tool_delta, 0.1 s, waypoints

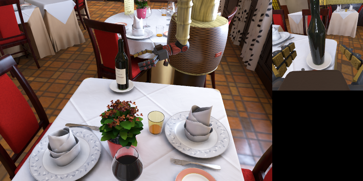R -4 541 1054, -95 25 -20, -20 1 98, 132. Camera 712, 0 58 82, 100 1 0

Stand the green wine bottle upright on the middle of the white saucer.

R500500495500501500500
